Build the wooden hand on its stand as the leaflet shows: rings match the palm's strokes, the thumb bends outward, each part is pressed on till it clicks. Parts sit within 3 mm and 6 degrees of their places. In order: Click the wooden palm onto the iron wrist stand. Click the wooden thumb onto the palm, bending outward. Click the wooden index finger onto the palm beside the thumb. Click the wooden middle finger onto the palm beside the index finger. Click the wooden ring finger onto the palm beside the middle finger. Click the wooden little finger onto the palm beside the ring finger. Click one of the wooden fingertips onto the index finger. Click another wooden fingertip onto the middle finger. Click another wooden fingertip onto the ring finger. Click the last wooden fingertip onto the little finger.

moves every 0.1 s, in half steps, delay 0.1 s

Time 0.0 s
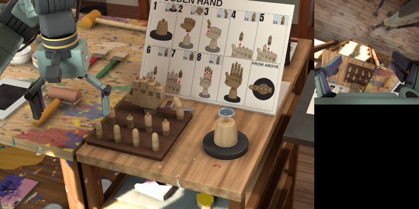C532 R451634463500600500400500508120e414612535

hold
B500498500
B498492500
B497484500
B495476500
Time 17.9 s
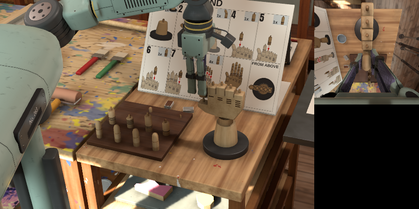C532 R516657525500600500458500409020e429618537

hold
R500500500
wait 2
R500504500
R500508500
R500512500
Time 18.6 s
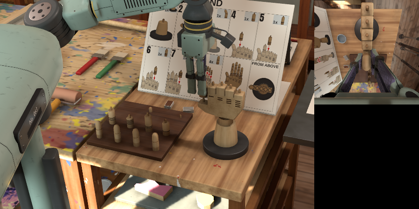C532 R516657525500600500458500409020e429618537

R500516500
R500518500
R500518500
R500516500
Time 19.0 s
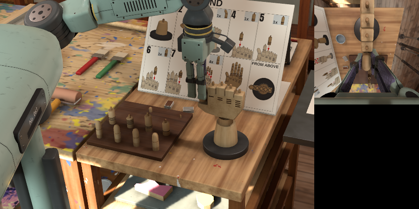C532 R516661525500600500458500409020e428620538

R500516500
R500518500
hold
R500512500
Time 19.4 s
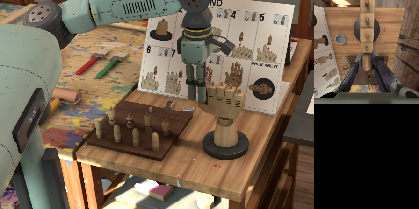C532 R516662525501600500458500409020e428620538

R500506500
R500500500
R500498500
R500496500
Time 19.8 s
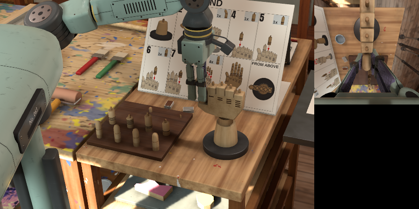C532 R516661525500600500458500409020e428620538

hold
hold
R500500500
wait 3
R500500500500500500510
hold
hold
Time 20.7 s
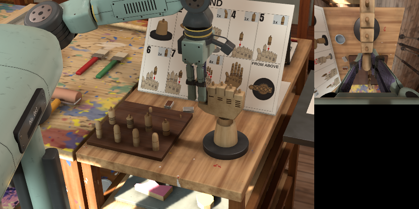C532 R516661525500600500458500409025e428620538

hold
R500494500500500500504
R500476500
R497458500
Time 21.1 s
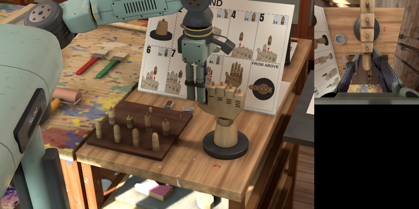C532 R516661525500600500458500409034e429620538

R491440502
R481440505500494500500
R468466507500480500500
R462496509501468502500
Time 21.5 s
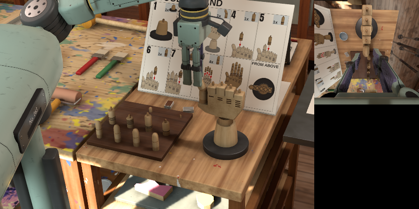C532 R512649526500600500464500407034e426614536

R464516509500462500500
R470524507500462500500
R475526507500462500500
R479526506500462500500
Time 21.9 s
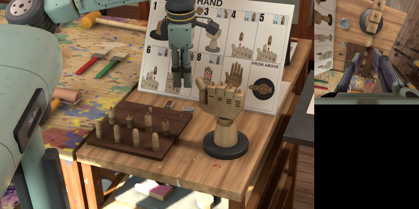C532 R506653528500600500488500401034e419613537

R481526505500462500500e479514509
R481526505498462501500e484530515
R481528505498462501500e484524512
R481528505500462500500
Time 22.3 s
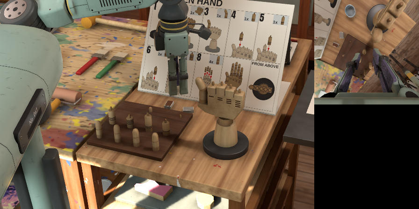C532 R502658529500600500516500401034e414616539

R482530503500462500500
R482532503500462500500
R482536503500462500500
R481540505500466500500e478516507
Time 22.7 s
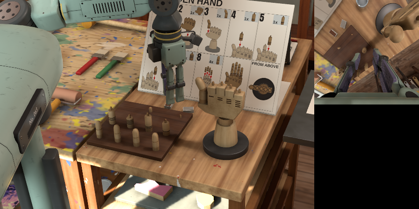C532 R498666530500600500546500411034e408617539

R479550506500474500500e481544517
R481554505500484500500e483548518
R487546502
R494528499500498500500
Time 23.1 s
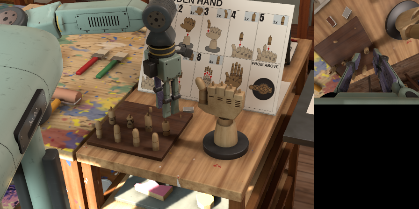C532 R494675531500600500557500418034e405624542

R500514500
hold
R500500500
hold
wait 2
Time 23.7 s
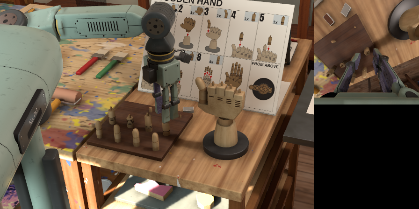C532 R494678531500600500557500418034e404626542

R500510500
R500524500
R500540500
R499548498
R500542497
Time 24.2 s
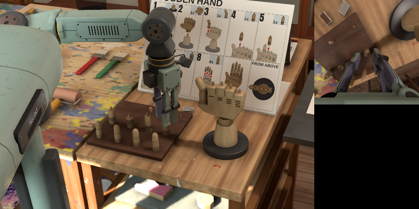C532 R494684531500600500557500418034e404629543

R500526500
R500512500
hold
hold
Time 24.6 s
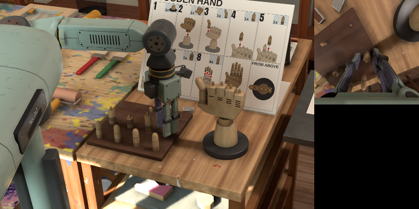C532 R494689530500600500557500418034e404630544

R500500500500500500466
hold
hold
hold
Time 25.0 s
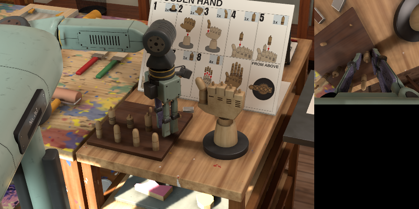C532 R494689530500600500557500418021e404630544

hold
hold
hold
hold
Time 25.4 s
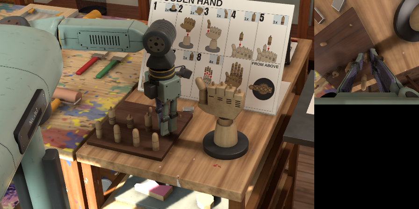C532 R494689530500600500557500418016e404630544

hold
hold
R500484500
R502466499
R503436498
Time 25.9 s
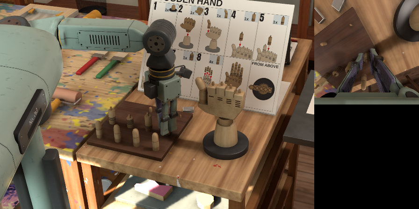C532 R494688530500600500557500418016e404630544

R509414496500502500500
R516410491500512500500
R521424484498524501500
R524436482498532501500
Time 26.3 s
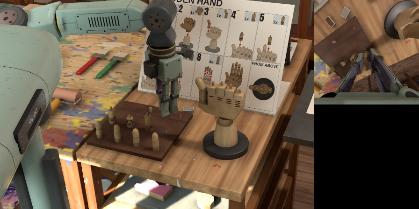C532 R495672529501600500555500416016e406623541

R524448482500536500500
R523454480500538500500
R522458483500538500500
R524462482500536500500
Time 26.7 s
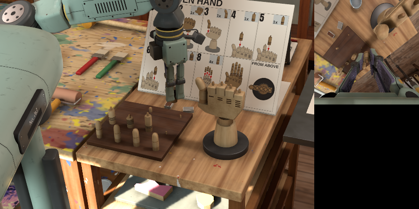C532 R501659525500600499529499404016e415619540

R524464482500536500500
R527464482500536500500
R528464484500538500500
R531468484502538499500
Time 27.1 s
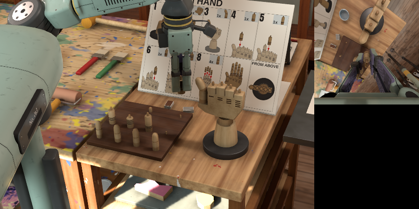C532 R505652522500600499506499400016e420617538

R533468487502538499500
R540468493500536500500
R546470498500536500500
R554482509500534500500
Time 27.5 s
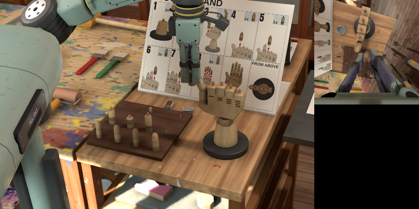C532 R514644519500600499475499403016e432616535

R556494518502532499500
R539508515502520499500
R520516510
R506514505
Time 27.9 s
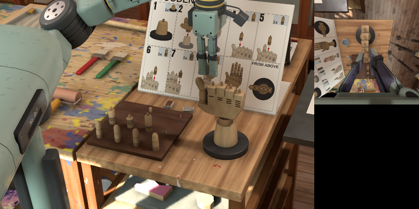C532 R523643521500600500458499409016e440617533

hold
hold
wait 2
R503502500
R503504500
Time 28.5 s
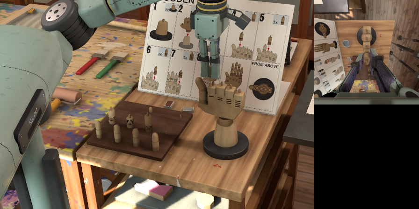C532 R524645522500600500458500409016e440617533

R500510500
R500514500
R500518500
R500518500
